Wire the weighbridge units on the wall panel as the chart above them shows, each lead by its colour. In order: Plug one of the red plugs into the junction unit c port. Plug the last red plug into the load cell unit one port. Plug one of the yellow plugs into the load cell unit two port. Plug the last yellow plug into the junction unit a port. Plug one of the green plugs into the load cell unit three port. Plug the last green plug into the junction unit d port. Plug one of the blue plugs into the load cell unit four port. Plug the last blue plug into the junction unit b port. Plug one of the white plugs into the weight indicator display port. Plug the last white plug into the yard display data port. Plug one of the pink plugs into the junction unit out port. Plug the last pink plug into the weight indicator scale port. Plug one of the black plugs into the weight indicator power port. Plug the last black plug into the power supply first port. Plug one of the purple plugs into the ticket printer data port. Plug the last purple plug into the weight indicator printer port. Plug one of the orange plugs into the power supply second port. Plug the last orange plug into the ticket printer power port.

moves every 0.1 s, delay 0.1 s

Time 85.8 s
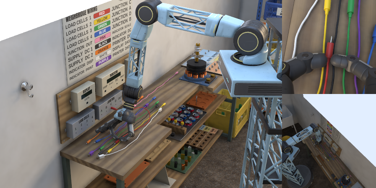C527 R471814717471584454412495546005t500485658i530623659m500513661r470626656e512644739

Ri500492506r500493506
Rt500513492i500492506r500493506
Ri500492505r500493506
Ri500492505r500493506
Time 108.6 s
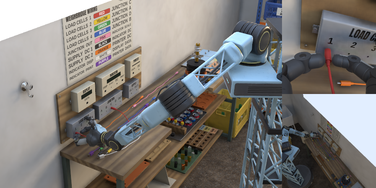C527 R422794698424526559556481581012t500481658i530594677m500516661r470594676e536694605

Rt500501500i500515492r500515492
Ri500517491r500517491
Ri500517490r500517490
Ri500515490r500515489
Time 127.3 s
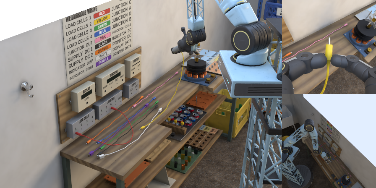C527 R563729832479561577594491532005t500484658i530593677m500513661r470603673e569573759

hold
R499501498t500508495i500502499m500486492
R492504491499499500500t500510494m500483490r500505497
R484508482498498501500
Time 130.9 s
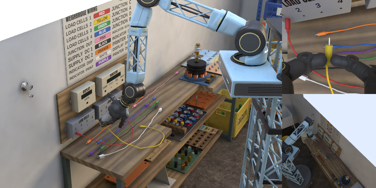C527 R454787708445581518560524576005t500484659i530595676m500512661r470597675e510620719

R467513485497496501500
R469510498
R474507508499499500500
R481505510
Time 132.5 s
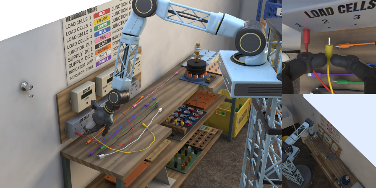C527 R435794704443582511555528579005t500485659i530594676m500512661r470594677e507630717

R495502502
R496502502e499502498
R496502502e499502498
R496502503e499503499
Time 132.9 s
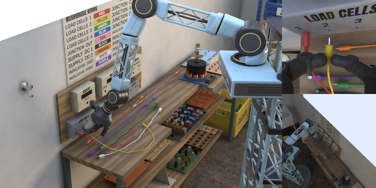C527 R433795704443582511555528578005t500485659i530594676m500512661r470594677e507631717

R495502503e499503499
R495502503e499503499
R495501502
R496500502
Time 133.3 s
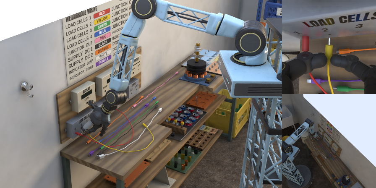C527 R431796706443582511555528579005t500485659i530594676m500512661r470594677e506632716

R498498502
R500497502
R501496502
R501495502
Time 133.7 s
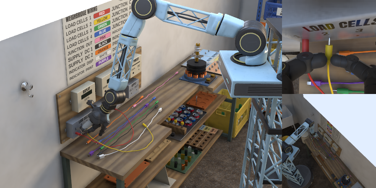C527 R430795706444582511555528579005t500485659i530594676m500512661r470594677e506632716

R501494502t500513491i500501500m500481488
R501495502t500516489m500477485
R500496503t500518487m500474482
R498498503t500515489i500498501m500477485r500498500
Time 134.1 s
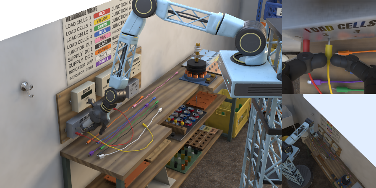C527 R431794707444582511555528579005t500485659i530595676m500513661r470594677e507630717

Rt500513490i500497501m500480487
Rt500515489i500498500m500477485r500499500
Rt500517488m500474482r500501500
Rt500519486i500501499m500471479r500502500
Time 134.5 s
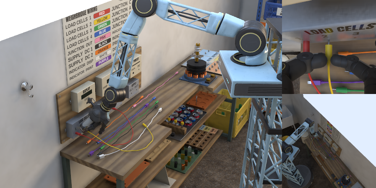C527 R430793707444582511555528579005t500485659i530593677m500513661r470592677e507629717

Rt500521484m500468476
R499500502502501503500t500522483i500502500m500467474
R500500501506503509500
R500501500510504514500
R500501500511505516500
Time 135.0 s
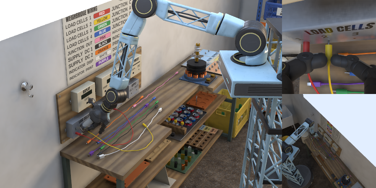C527 R430793707440579514555528579005t500485659i530595676m500513661r470594677e506631717

R501501500512506516500
R501501500512506517500t500521484i500499500m500468475e490529475
R501502499512506517500
R500502499512506517500t500522484m500467474
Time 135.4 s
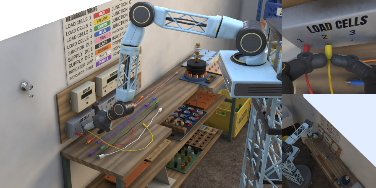C527 R430793708426560530555527579005t500485658i530595677m500513661r470594677e503641709

R500502500512506517500
R500502500512506517500
R500502500510505514500
R499501501506503508500
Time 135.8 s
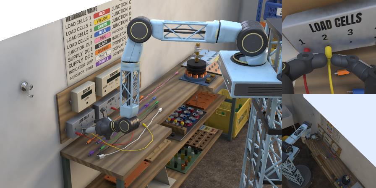C527 R430793708418536544555528579005t500485658i530594677m500513661r470594677e500656699

R499500501
Rt500520486m500469477
Rt500521484m500466474
Rt500519486m500470478
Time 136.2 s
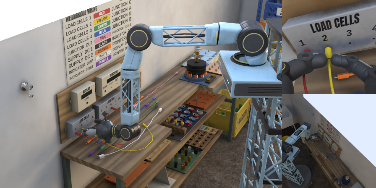C527 R430793708417528548555527579005t500485658i530594676m500513661r470594677e500662696

Rt500508495m500486492
R500500500t500499500m500499500
R500502500m500501500
R500505499t500499500
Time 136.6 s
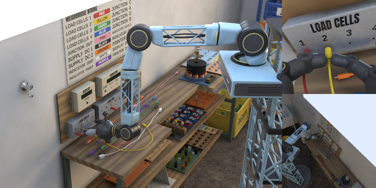C527 R430793708417528548555527579005t500485659i530594676m500513662r470594677e500662696

R500506498t500499500m500502500
R500505498t500497500m500503500
R500503499t500495500i500507497m500505500r500507496
Ri500519490m500504499r500517491
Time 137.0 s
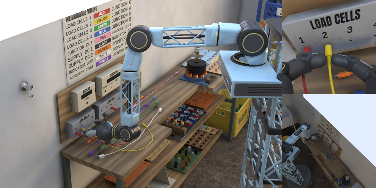C527 R430795707417528548555527579008t500483658i530594676m500514661r470594677e500664696

Rt500497499i500520489m500502499r500517491
Ri500518489m500500499r500516490
Ri500513490r500513490
Ri500509492r500511491
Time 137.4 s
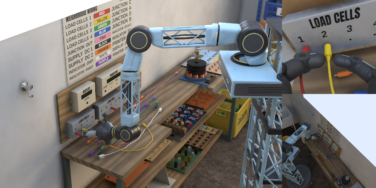C527 R430795707417528548555527579014t500481657i530614666m500518661r470612668e500664696

R501499498500499500500i500505496r500509492
R502499498t500498501i500505496
R502499498500499500500
R501500499i500505496r500502499
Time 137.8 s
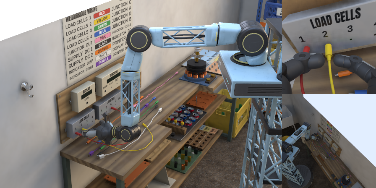C527 R430795707416528547554528579014t500480657i530620661m500518660r470623658e500663696

Rt500499501
hold
Rt500500501
Rm500499500
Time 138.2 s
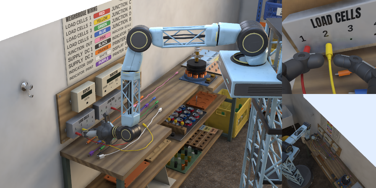C527 R430795707416528547554528580015t500480658i530623659m500518660r470625657e500663696

Rt500504500m500495500
Rt500505500
Rt500505500m500495500
Rt500504500m500495500
Rt500504500m500494500
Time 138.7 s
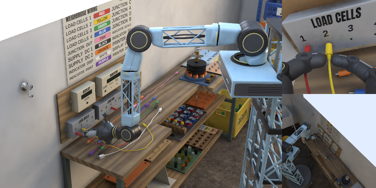C527 R430795706416528547554528580006t500484658i530623659m500513661r470625657e500663696

Rt500501499m500496498
Rt500511493i500499501m500482488r500497503
Rt500519487i500495504m500471478r500493506
Rt500522484i500492507m500466472r500491508
